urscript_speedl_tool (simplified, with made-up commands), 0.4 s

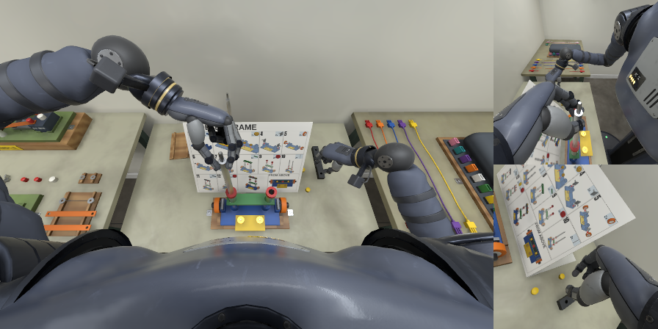R 270 548 268, -1 100 0, -64 0 77, 9, tips 15 30 124, 15 64 125, 6 44 75, -10 40 66, -21 39 60. L -47 300 157, 21 77 -60, -96 6 -27, 9, tips 15 -33 124, 24 -56 125, 6 -58 125, -10 -43 56, -22 -41 51. Base. Head 0 63. Camera 691, 0 89 45, 100 0 0

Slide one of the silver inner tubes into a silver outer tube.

right: speedl(in_tool([0.000, 0.000, 0.000, 0.00, 0.00, 0.00]), a=5)
right: rq_move(232)
right: set_thumb([0.000, 0.000, 0.000])
right: set_index([0.000, 0.000, 0.000])
right: set_middle([0.000, 0.000, 0.000])
right: set_ring([0.000, 0.000, 0.000])
right: set_little([0.000, 0.000, 0.000])
left: speedl(in_tool([-0.069, 0.007, 0.084, 0.00, 0.00, 0.00]), a=5)
left: rq_move(255)
left: set_thumb([0.000, 0.000, 0.000])
left: set_index([0.000, 0.000, 0.000])
left: set_middle([0.000, 0.000, 0.000])
left: set_ring([0.000, 0.000, 0.000])
left: set_little([0.000, 0.000, 0.000])
set_base([0.000, 0.000, 0.000])
set_head([0.00, 0.00])
